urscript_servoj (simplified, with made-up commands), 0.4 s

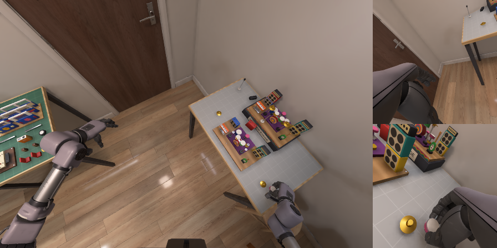R joints -50 30 99 -29 -36 94, 163 -485 843, 0 0 -100, 69 -72 0, 23, tips 14 28 125, 22 66 125, 5 65 125, -11 40 59, -27 37 54. L joints -15 50 120 47 -58 1, 419 391 1030, 0 0 -100, -93 37 0, 96, tips 15 12 123, 26 -105 124, 5 -106 125, -16 -106 122, -40 -102 103. Torso joints 780. Base. Head 0 69. Camera 216 0 1707, 36 0 -93, 0 -100 0
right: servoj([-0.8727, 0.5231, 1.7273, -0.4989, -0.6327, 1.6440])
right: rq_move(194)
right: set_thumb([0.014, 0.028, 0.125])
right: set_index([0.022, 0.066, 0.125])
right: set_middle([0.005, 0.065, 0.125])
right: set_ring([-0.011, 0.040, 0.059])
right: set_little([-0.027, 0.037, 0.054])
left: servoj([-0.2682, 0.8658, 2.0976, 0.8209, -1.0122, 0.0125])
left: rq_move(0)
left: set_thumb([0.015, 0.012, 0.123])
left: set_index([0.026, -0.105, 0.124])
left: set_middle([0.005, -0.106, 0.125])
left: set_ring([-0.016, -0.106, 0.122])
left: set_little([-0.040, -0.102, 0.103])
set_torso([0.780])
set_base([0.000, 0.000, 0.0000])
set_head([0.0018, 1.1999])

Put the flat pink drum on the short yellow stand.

right: servoj([-0.8099, 0.4667, 1.9673, -0.3075, -0.7401, 1.1702])
right: rq_move(232)
right: set_thumb([0.016, 0.040, 0.122])
right: set_index([0.021, 0.059, 0.124])
right: set_middle([0.005, 0.059, 0.123])
right: set_ring([-0.011, 0.041, 0.056])
right: set_little([-0.027, 0.038, 0.052])
left: servoj([-0.2674, 0.8634, 2.0978, 0.8195, -1.0138, 0.0119])
set_base([0.000, 0.000, -0.0001])
